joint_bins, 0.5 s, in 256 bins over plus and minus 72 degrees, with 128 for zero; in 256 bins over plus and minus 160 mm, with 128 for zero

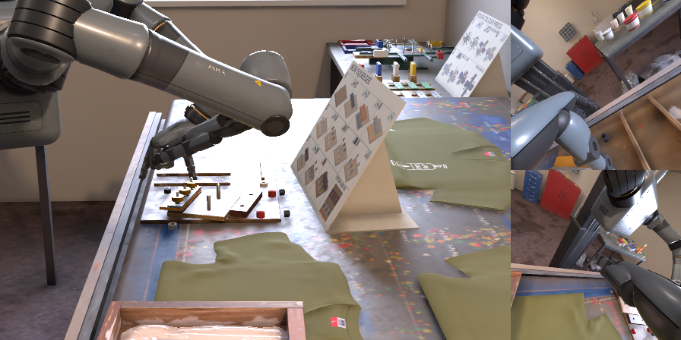R joints 64 117 -88 112 -41 84 55, 321 -350 191, -2 4 -100, -51 86 5, 28, tips 58 103 74, 33 143 96, 6 153 101, -22 145 97. L joints 82 48 -104 90 -59 88 35, 386 119 52, -6 -1 -100, 98 -20 -6, 66, tips 17 9 123, 29 -102 125, 6 -44 75, -13 -40 66. Torso joints 694. Base. Camera -84 -1615 657, 35 88 -32, 93 -37 0

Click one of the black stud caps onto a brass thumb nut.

128 128 128 128 128 128 128 76 128 128 128 128 128 128 128 128 128 128 128 128 149 121 120 163 89 120 139 85 128 114 128 127 143 128 128 128 128 128 128 128 128 128 128 128
